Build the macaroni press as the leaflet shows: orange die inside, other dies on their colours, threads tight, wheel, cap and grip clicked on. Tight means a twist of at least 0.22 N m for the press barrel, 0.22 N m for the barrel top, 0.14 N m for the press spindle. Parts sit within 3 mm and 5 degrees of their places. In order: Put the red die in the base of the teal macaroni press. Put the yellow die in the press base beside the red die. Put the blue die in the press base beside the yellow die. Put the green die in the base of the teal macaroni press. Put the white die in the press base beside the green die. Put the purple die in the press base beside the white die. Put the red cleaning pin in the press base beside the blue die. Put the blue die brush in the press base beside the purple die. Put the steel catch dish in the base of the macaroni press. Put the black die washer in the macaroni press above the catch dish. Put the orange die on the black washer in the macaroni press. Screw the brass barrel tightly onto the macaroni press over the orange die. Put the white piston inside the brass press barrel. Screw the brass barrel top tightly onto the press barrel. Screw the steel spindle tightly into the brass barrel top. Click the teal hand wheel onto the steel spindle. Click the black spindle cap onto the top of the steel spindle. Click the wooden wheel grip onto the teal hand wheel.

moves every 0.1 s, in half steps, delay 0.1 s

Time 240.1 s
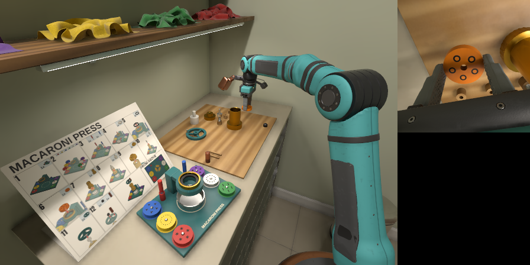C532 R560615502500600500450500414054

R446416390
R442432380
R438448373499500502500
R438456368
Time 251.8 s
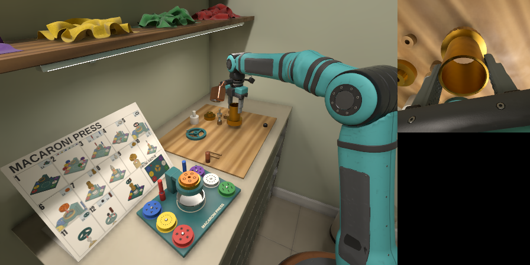C532 R540611482500600500561500421058

R453444386500452500500
R451450379500450500500
R449456378498448499500
R449458378500448500500
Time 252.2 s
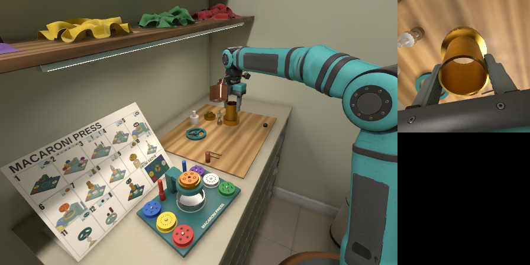C532 R533603464500600500579500439058

R449462378500448500500
R449464378500448500500
R447466377498448501500
R448466376498448501500
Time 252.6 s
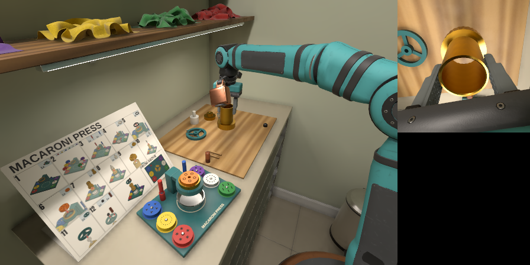C532 R524597445500600501594500465058

R448468376498450499500
R450470376500450500500
R449470378500448500500
R449470378500448500500
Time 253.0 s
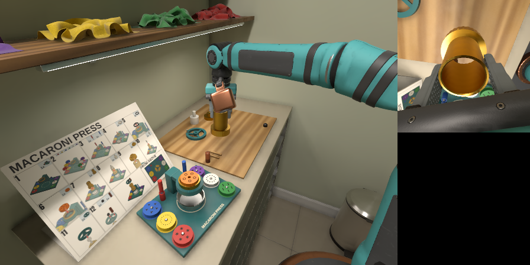C532 R516593425500600500600500493058

R449472378500448500500
R447472377500448500500
R448474376499448502500
R449476378498448501500
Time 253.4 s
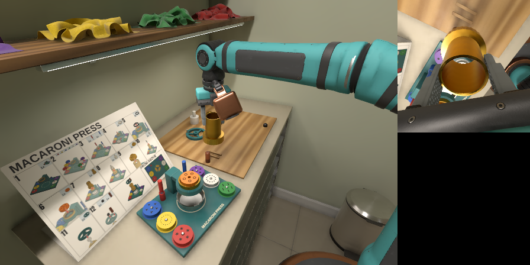C532 R507589406500600501597500522057

R450476376498448499500
R449478378498448499500
R447482377500448500500
R449486378499448502500
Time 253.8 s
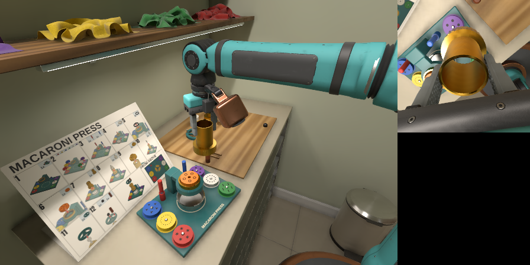C532 R499586386501600500587499549057

R452494383499450502500
R455502392500454500500
R465514416498466499500
R476522442498476499500
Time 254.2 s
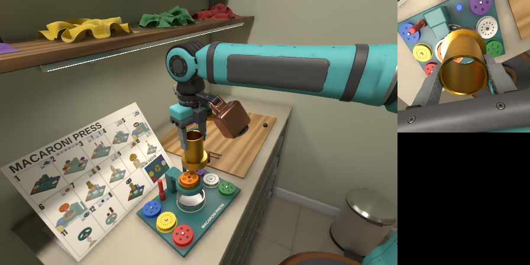C532 R491586368500600500570499571057

R488518469
hold
R499500496
hold
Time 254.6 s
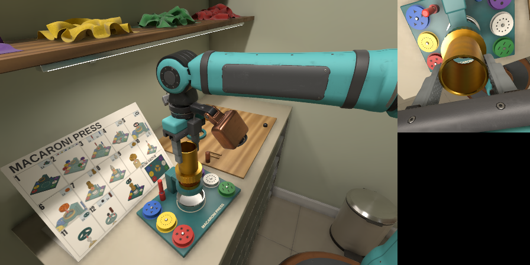C532 R489589363500600500565500576057

hold
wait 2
R504496501
hold
hold
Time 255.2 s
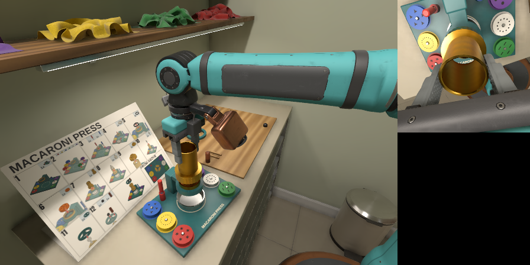C532 R489589363500600500565500576057

hold
hold
R502506499
R501516498
R501524496
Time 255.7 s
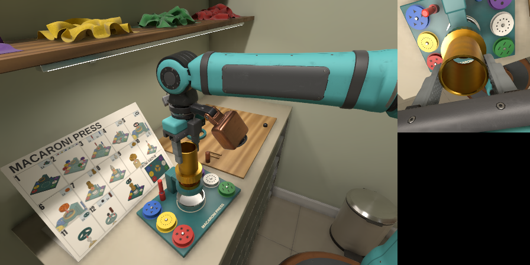C532 R489590363500600500565500576057

R501526498
R502524499
R502520499
hold
